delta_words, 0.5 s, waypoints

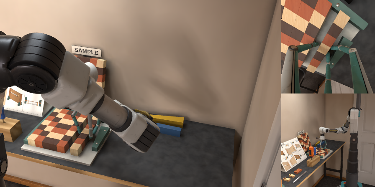R -199 840 1021, 0 100 0, 96 0 -27, 38, tips 0 -45 200, 13 9 199, -13 7 199. Base. Camera 878, 1 53 85, 100 -2 0

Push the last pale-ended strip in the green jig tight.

R right 1 up 2 tipaway 3 tipleft 13 close 1t500500500i500499500m500500500 B500500500
